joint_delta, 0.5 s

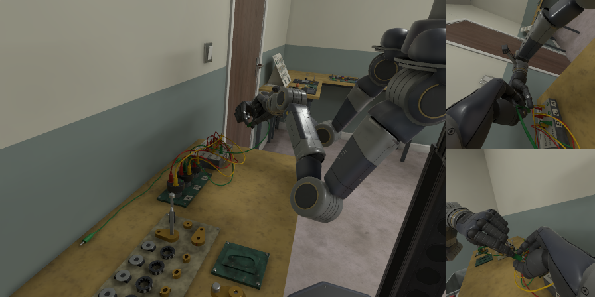R joints 16 33 5 66 84 -102 -32, 498 -117 993, -34 82 -46, 70 55 46, 5, tips 14 32 124, 16 59 125, 7 45 63, -10 43 56, -22 42 51. L joints 15 35 -61 108 25 -55 -27, 476 -107 1009, 61 -20 -77, -13 93 -34, 0, tips 15 -39 124, 16 -56 125, 7 -45 65, -10 -42 58, -22 -41 52. Torso joints 602. Base. Camera 268 877 1333, 28 -87 -40, -94 -33 6

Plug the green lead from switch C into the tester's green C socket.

R516527503475499482501503t501499500i500503500m500499506r500498508l500498504 L500500500499500500500500t501492498i501507498m500500500r500500500l501501500 B500500500
